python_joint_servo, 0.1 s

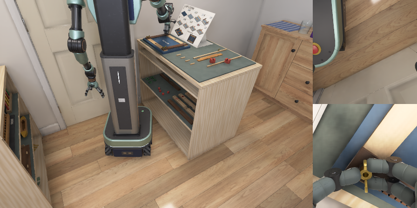R joints 44 13 51 10 -96 -166, 618 -356 846, -2 2 -100, -93 37 2, 4, tips 0 -13 129, 12 9 130, -12 8 130. L joints -32 4 66 0 -35 -89, 80 286 489, 0 6 -100, 3 100 6, 126, tips 0 75 145, 12 -74 147, -12 -74 147. Torso joints 737. Base. Camera -1280 -248 1480, 78 0 -62, 0 -100 0
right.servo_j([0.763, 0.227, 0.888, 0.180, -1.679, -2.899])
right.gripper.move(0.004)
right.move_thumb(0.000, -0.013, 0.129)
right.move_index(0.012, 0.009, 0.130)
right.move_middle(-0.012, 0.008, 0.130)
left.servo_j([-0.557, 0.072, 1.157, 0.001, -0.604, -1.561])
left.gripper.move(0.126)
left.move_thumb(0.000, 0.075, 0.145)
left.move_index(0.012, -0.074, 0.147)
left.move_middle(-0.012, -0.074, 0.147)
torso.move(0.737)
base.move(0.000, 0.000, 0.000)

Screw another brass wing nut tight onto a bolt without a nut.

right.servo_j([0.740, 0.221, 0.922, 0.163, -1.673, -2.891])
right.gripper.move(0.000)
right.move_thumb(0.000, -0.008, 0.127)
right.move_index(0.012, 0.003, 0.127)
right.move_middle(-0.012, 0.004, 0.128)
